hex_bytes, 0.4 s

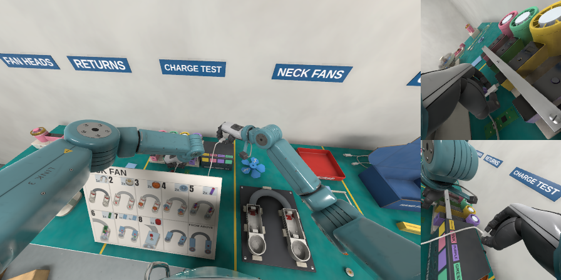R 51 447 441, -29 91 31, -62 -42 66, 11, tips 14 31 125, 20 58 125, 3 58 125. L -161 572 372, -1 100 1, 99 1 -16, 0, tips 19 -35 106, 19 -55 107, 6 -45 63. Base. Head 0 46. Camera 604, 0 72 70, 100 0 0

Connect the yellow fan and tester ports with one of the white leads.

800800800800800800FE780080080080080080080080080085F7F58067FF80281FFEF800800800800800800800800800800800800800800
